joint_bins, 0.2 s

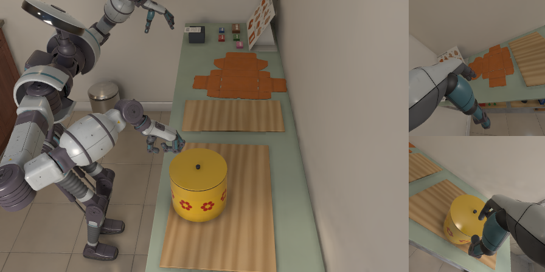R joints 111 85 -77 132 74 -74 46, 556 -361 300, -3 0 -100, 100 6 -3, 30, tips 24 23 135, 24 93 136, 8 54 92. L joints 1 65 64 135 71 -109 37, 403 555 370, 0 0 -100, -92 -38 0, 119, tips 21 14 152, 30 -130 154, 6 -130 154. Torso joints 492. Base. Camera 796 -1473 1373, -6 75 -66, 100 6 -2

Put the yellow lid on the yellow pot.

128 134 130 135 130 127 129 65 128 128 128 128 128 128 128 128 128 128 128 128 128 128 128 128 255 128 128 128 128 128 128 128 128 128 128 128 128 128
